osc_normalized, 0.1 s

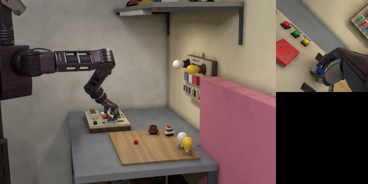R 531 -120 55, 1 0 -100, 82 -58 1, 13, tips 11 23 105, 20 49 105, 5 48 101, -9 35 49, -19 34 45. Base. Camera -833 -1565 564, 72 67 -18, 68 -74 -2

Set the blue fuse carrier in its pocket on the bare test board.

[0.012, -0.003, 0.020, 0.000, 0.000, 0.000, 1.00, 0.000, 0.000, 0.000, 0.000, 0.000, 0.000, 0.000, 0.000, 0.000, 0.000, 0.000, 0.000, 0.000, 0.000, 0.000, 0.000, 0.000, 0.000]
